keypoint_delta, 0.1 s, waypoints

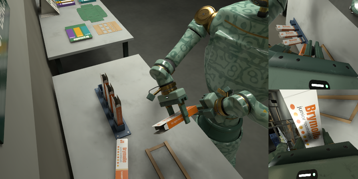R 170 621 479, 36 70 -62, -55 70 46, 52. L 241 644 549, -55 70 46, 53 72 -45, 11. Base. Camera 847, -1 68 73, 100 2 0

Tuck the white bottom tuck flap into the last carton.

R500500500497503502502497498 L499500496493499493506501506 B501501500
